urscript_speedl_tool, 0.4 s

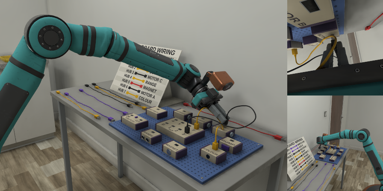R 295 371 862, 52 54 -66, 78 0 62, 11. Camera 1199, 0 31 95, 100 0 0

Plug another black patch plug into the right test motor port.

speedl(in_tool([0.005, -0.001, 0.004, 0.00, 0.00, 0.00]), a=5)
rq_move(252)
